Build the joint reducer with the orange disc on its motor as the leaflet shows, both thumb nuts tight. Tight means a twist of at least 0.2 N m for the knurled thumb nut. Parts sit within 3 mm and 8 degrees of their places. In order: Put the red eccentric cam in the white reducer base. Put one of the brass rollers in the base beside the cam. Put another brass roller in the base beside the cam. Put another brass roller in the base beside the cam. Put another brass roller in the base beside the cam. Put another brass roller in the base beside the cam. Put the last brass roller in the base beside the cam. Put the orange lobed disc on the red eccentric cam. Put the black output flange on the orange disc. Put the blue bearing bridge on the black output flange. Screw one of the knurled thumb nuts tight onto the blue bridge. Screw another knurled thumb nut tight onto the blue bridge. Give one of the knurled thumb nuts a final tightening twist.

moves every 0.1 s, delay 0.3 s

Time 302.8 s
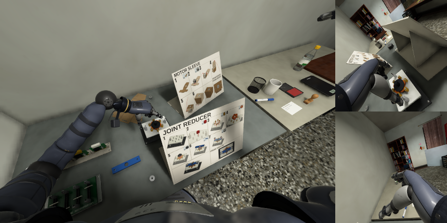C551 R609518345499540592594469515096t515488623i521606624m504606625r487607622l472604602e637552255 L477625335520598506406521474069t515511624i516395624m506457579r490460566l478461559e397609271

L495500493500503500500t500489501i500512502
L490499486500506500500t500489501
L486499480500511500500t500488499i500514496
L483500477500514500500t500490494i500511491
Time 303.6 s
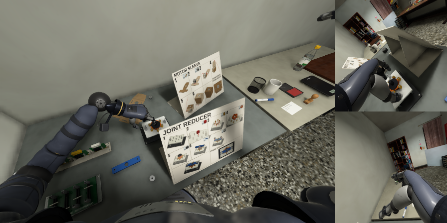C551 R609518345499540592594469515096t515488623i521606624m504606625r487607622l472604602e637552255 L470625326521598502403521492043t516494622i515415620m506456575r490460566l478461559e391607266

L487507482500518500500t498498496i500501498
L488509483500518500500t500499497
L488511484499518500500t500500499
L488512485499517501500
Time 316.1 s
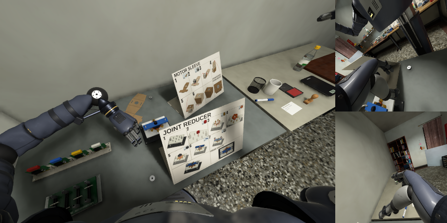C551 R609518345499540592594469515096t515488623i521606624m504606625r487607622l472604602e637552254 L460624306521597485421526555052t515487624i523420625m506420625r490460566l478461559e379584274

L526531469505488511500
L526529472504490511500t500501500
L523526476503492509500m500499500
L516518482502494506500
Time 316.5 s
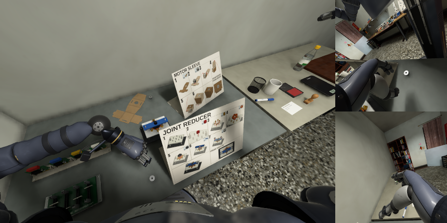C551 R609518345499540592594469515096t515488623i521606624m504606625r487607622l472604602e637552255 L470637288515599494408516536047t515484624i523422625m506422625r490460566l479461559e374586264

L510511489502496503500
L505506494
L502503497
hold
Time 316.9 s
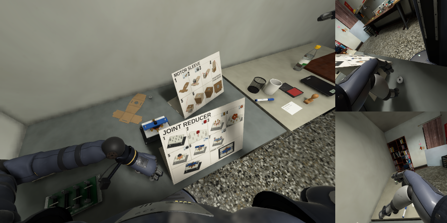C551 R609518345499540591594469515096t515488623i521606624m504606625r487607622l472604602e637552255 L479648278501600499403501524049t515485624i523421625m506421625r490460566l479461560e380595265

hold
hold
L500508500t500495500i500505500m500505500
L500516499
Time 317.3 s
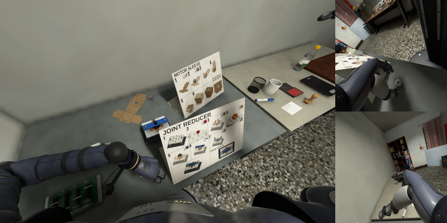C551 R609518345499540592594469515096t515488623i521606624m504606625r487607622l472604602e637552255 L481649277500600500403500523049t515485624i523421625m506421625r490460566l479461560e382597265

L500519499i500505500m500505500
L500519499t500496500i500505500m500505500
L500515500t500496500i500505500m500505500
L500510500i500505500m500505500
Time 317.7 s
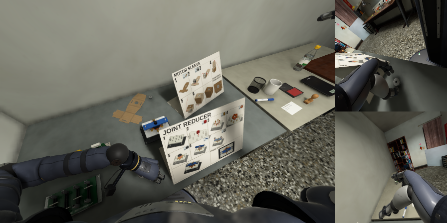C551 R609518345499540592594469515096t515488623i521606624m504606625r487607622l472604602e637552255 L481655276500600500403500523040t515481624i523426625m506426625r490460566l479461560e382598264

L500505500t500496500i500505500m500505500
Lt500496500i500505500m500505500
Lt500496500i500505500m500505500
Lt500496500i500505500m500505500
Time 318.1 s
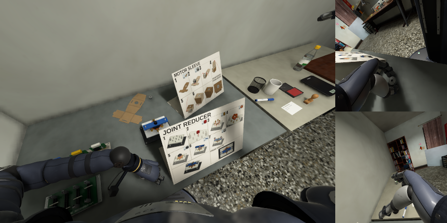C551 R609518345499540592594469515096t515488623i521606624m504606625r487607622l472604602e637552255 L481660276500600500403500523031t515477624i523431625m506431625r490460566l479461560e383600263

Lt500495500i500505500m500505500
Lt499500500i500505500m500501500
Li500506500
Lt500494499i500502499m500503499r500500499l500500499
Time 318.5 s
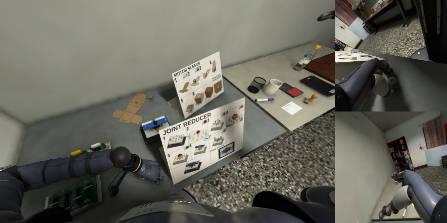C551 R609518345499540592594469515096t515488623i521606624m504606625r487607622l472604602e637552255 L481660276500600500403500523022t515473625i523437626m506436625r490460566l479461560e383600263

Lt502487497i499503498m500506498r500500497l500500498
Lm500505498l501500497
L500499500t502487497i499504499m500506498r500500497
L500491500t501488497i499505499r500500497l501499497
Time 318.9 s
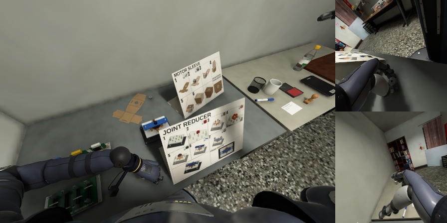C551 R609518345499540592594469515096t515488623i521606624m504606625r487607622l472604602e637552255 L481660276500600500403500523020t514474625i524440626m506437625r490460566l479461559e383600263

L499482502500499500500r500500497
L497474511499496497500t500489497i499506498r500500497l500500498
L495468521498493493500r500500497l500500498
L492467528498491489500
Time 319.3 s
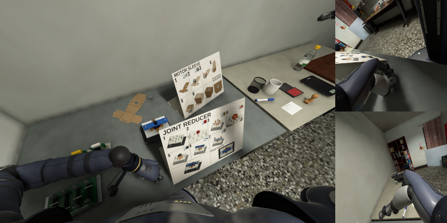C551 R609518345499540592594469515096t515488623i521606624m504606625r487607622l472604602e637552255 L481657277500600500403500523019t516471624i524439626m506437626r490460562l479460556e383599263

L492468531498489487500t501488497r500499497l500499498
L492469533499487488500t501486496i499506498m499507497l500499498
L491469536500486490500t501484496i499507498m499508497
L491471540500485494500t501486496i499506498m500507497r499499498l500499498
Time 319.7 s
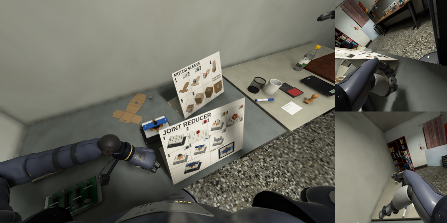C551 R609518345499540592594469515096t515488623i521606624m504606625r487607622l472604602e637552255 L479643286513599499401513511019t515472624i523439625m506437626r490460559l479460554e377592262

L492476544500484498500t501488497i499505498
L492484546500484503500t501489497m500506497r499499499e503493515
L492491547499485507500r500498499e508495522
L493496546498487510500t501488497
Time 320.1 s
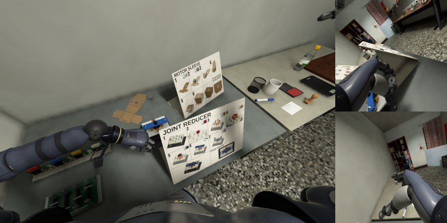C551 R609518345499540592594469515096t515488623i521606624m504606625r487607622l472604602e637552255 L475630303525597503404525490018t515471624i524439625m506437625r490459557l478459551e373586260

L494501543496488513500t501486496i499506498m500507497r500499500
L495507540496490512500t501485495i499507498m500508497
L495512535497493510500t501484495
L496515521499495506500
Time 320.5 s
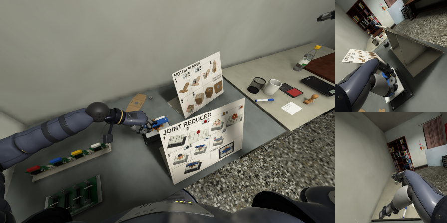C551 R609518345499540592594469515096t515488623i521606624m504606625r487607622l472604602e637552254 L471627324512599504406513468018t516472624i523439625m506437625r490457555l478458551e376584269

L498515507500497502500
L500510500t500487496i499506498m500507497
Lt500489498i499505499m500506498
hold
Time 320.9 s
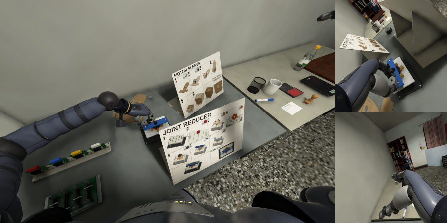C551 R609518345499540591594469515096t515488623i521606624m504606625r487607622l472604602e637552254 L469633336500600500409500458018t516471624i524439625m506437625r490457556l478458551e383585279

hold
Lt501489497
hold
hold
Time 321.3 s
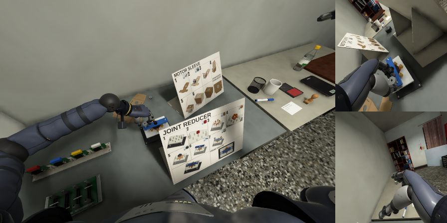C551 R609518345499540592594469515096t515488623i521606624m504606625r487607622l472604602e637552254 L469634336500600500409500458019t515472625i524439625m506437625r490457556l478458551e384586279

L500501499
L499502499500500501500
L499503499
L500503500
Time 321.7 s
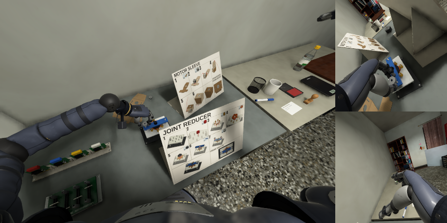C551 R609518345499540592594469515096t515488623i521606624m504606625r487607622l472604602e637552254 L469634336500600500409500458018t515472624i524439626m506437625r490457556l478458551e384586279

L500503500
L500504500
L500504500
L500504499
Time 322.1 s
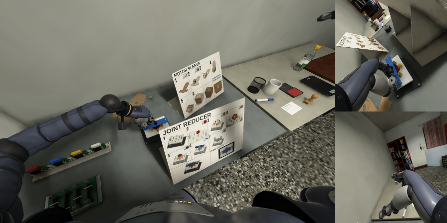C551 R609518345499540592594469515096t515488623i521606624m504606625r487607622l472604602e637552254 L469635336499600500409499458018t515472624i524439626m506437625r490457556l478458551e384587279

L500503499
hold
Lt500488497m500507497
Lt500489497
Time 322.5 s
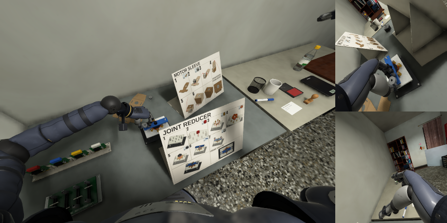C551 R609518345499540592594469515096t515488623i521606624m504606625r487607622l472604602e637552254 L469637335499600500409499458018t516471624i524439626m506437625r490457556l478458551e384587278

hold
L499500500t500495499i500503499m500503499
L498501501t501500500i500500501m499500500
L498502501500500499500t500502500i500498500m500499500
Lt500503500i499497500m500497500
L504502500t499504500i500497499m500496500
L512501498i500497500
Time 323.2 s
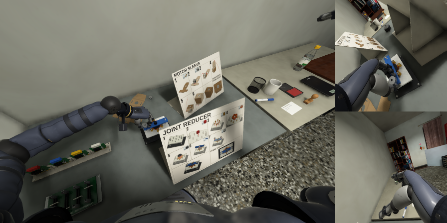C551 R609518345499540592594469515096t515488623i521606624m504606625r487607622l472604602e637552254 L468638336499600500409500458020t516472625i524438626m506436625r490457556l478458551e384588278

L512500498t500501500i500496500r500500501l500500501
L503499501
L497499505t501494499
L496500508t501493499
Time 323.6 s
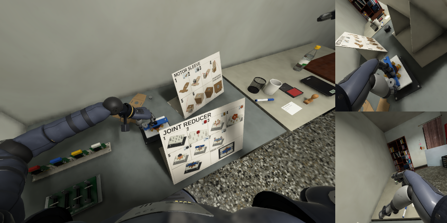C551 R609518345499540592594469515096t515488623i521606624m504606625r487607622l472604602e637552254 L471638335500600500409500458031t515479625i524434626m506432625r490457556l478458551e385589279

L499500510t499493499
L502499511t498493499
L496499507t498491499
L481499500t498489498
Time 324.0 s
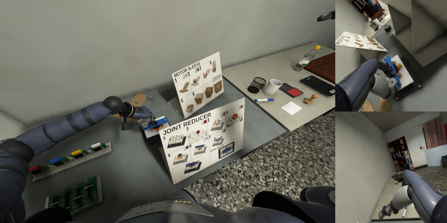C551 R609518345499540592594469515096t515488623i521606624m504606625r487607622l472604602e637552255 L470639337500600500409500458032t518479625i524432626m506432626r490457557l478458552e386589280

L478500495t499491498
L491500494t500499500r500502502l500500501
L503500490t500504501i500505499
L509501481i500508498r500501502l500500501
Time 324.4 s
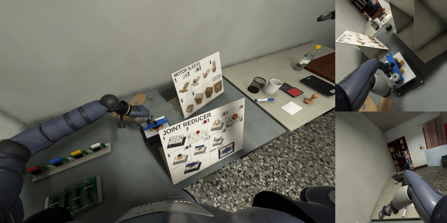C551 R609518345499540591594469515096t515488623i521606624m504606625r487607622l472604602e637552254 L465638338500600500409500458026t515472624i524429626m506432626r490457557l478458552e384588278

L507501478i500509498r500500502l500501501e495498495
R499499499 L501501480
L503501492i500501500m501506498r500500501
R499499499 L515501510i500498501m501509498l501500501
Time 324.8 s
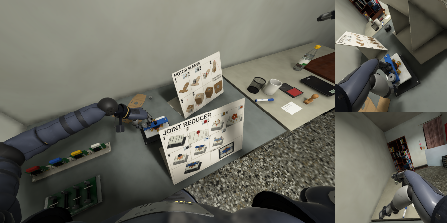C551 R609518345499540591594469515096t515488623i521606624m504606625r487607622l472604602e637552254 L467638332500600501409501458030t515474624i524432625m506426627r490459559l478458553e381587275

L517501518m500509498l501500501
L506500513m500503499r500500501l501501502
L497499508m500499500r500500502l501501502
L495499508
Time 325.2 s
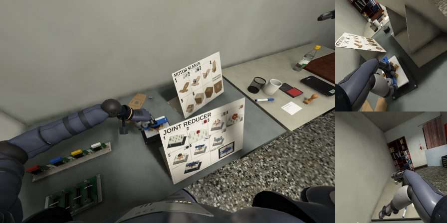C551 R609517345499540592594469515096t515488623i521606624m504606625r487607622l472604602e637553256 L471638334500600500409500458027t515475624i524433625m507432625r490459560l478459554e384588278

L497500510t496495499
L501500512t495494499l500500501
L495499508t495492499
L481499500t496490498
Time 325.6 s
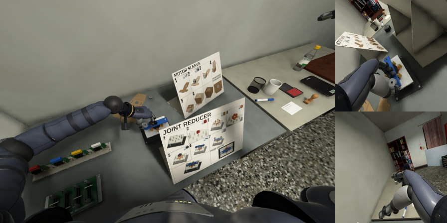C551 R609517345499540592594469515096t515488623i521606624m504606625r487607622l472604602e637552256 L470638337500600500409500458032t518479625i524432626m507432625r490459562l479460556e386588280

L478500495t499492498
L491500493t501500500r500501502l500500501
L503501489t502503501
L509501481t502504501i500508498
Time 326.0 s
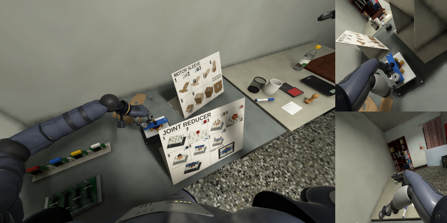C551 R609518345499540591594469515096t515488623i521606624m504606625r487607622l472604602e636552255 L465638339500600500409500458026t513472624i524430626m507432625r490459562l479460556e384587279

L507500478i499509498
R499499499 L501501479i499508498m500502500
L503501492i500501500m500506499
R499499499 L515501511i500498501m499509498
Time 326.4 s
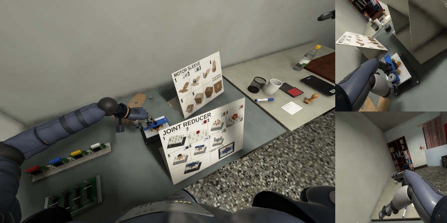C551 R609518345499540591594469515096t515488623i521606624m504606625r487607622l472604602e637552255 L467638333500600501409501458030t515474624i524430625m506428626r490460564l478460557e382587276

L517501519m499508498
L506500513m500502499l501501501
L497499507m500499500r500500501
L495499508
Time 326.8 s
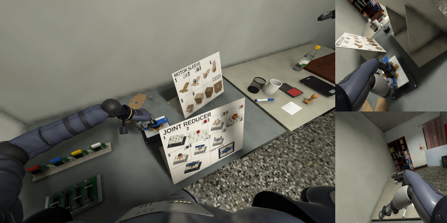C551 R609517345499540592594469515096t515488623i521606624m504606625r487607622l472604602e637553256 L471638334500600500409500458027t515475624i523433625m506432625r490460564l478460557e384588278

L497500510t496494499
L501500512t495493499
L495499508t495492499
L481499500t496490499
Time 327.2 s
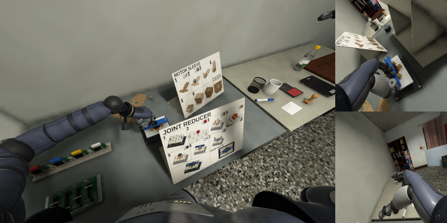C551 R609517345499540592594469515096t515488623i521606624m504606625r487607622l472604602e637553256 L471638337500600500409500458032t518479625i523432626m506433625r490460565l479461558e386589280

L479500494t499493499
L491500493t501500500m500499500l500500501
L503500489t502503500
L509501481i501507498e497498497
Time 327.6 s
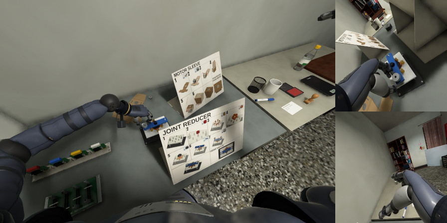C551 R609518345499540591594469515096t515488623i521606624m504606625r487607622l472604602e636552255 L465638339500600500409500458026t513472624i523431626m506432625r490460565l479461558e384588278

L507501477i501508498
R499499498 L501500480t501501500i500507498
R498499499 L504501492i500501500m501507499
R499500500 L515501510i500499501m501509498
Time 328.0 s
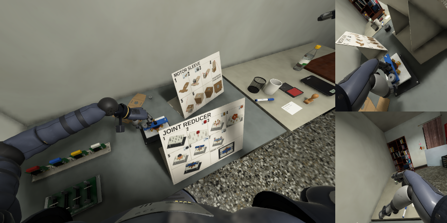C551 R609518345499540591594469515096t515488623i521606624m504606625r487607622l472604602e636552255 L467638332500600501409500458030t514474624i524432625m506426626r490460565l479461559e381587275

L516500518i500498501m500508498
R501501501 L506500513m500502499r500500501
L497499508m500499500
L495499508t496496500i500499500m500498501
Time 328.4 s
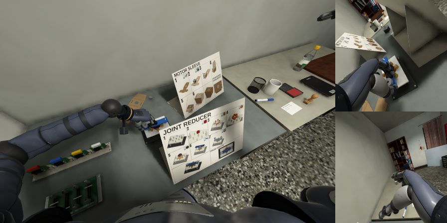C551 R609518345499540592594469515096t515488623i521606624m504606625r487607622l472604602e637552255 L471638334500600500409500458027t515475624i524433625m507432625r490460565l479461559e384588278

L497500510t495495499
L501500512t495494499
L496500508t495492499
L481499500t497490499
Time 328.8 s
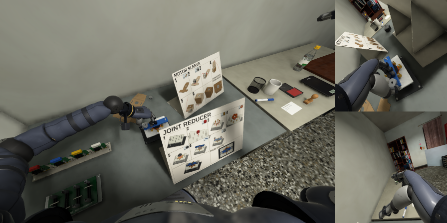C551 R609518345499540592594469515096t515488623i521606624m504606625r487607622l472604602e637552255 L471638337500600500409500458032t518479625i524432625m507432625r490460566l479461559e386588280

L478499494t499492499
L491500493t501500500
R499499499 L503501489t502503500i499505499
L509501481i499508499
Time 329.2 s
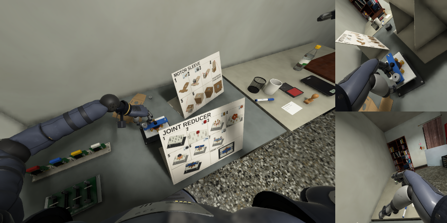C551 R609518345499540591594469515096t515488623i521606624m504606625r487607622l472604602e636552255 L465638339500600500409500458026t513472624i524430626m507432625r490460566l479461559e384587279

L507500478i499509499
R499499499 L501501479t501501500i500508499
L499501492i500501500m500506498
R499499499 L503501512i501498500m500509498
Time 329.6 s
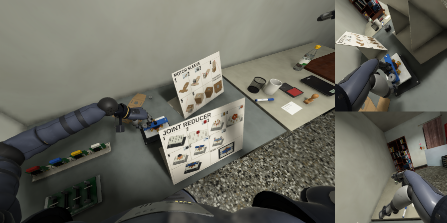C551 R609518345499540591594469515096t515488623i521606624m504606625r487607622l472604602e637552255 L467638334500600501409501458030t514474624i523430626m506428626r490460566l479461559e382587276

L504501520i500497500m499509497
L502500513m499508498
L501500503
Lm500499500
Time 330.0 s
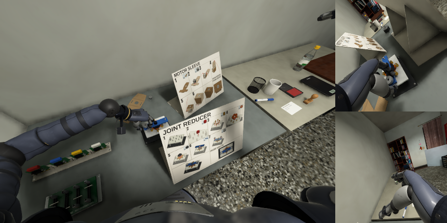C551 R609518345499540592594469515096t515488623i521606624m504606625r487607622l472604602e637553256 L468638334500600500409500458028t515475624i524433625m507430626r490460566l479461559e382588276

Lm500497501
L504500499m500497501
L512500498
L512500499
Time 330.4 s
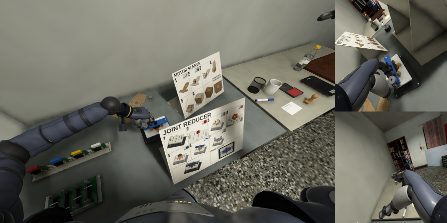C551 R609518345499540592594469515096t515488623i521606624m504606625r487607622l472604602e637553255 L468638336500600500409500458027t515475624i523432625m506434624r490460566l479461559e384588278

L504499502
L497499506t500494499
L496499508t499493499
L498500510t498492499
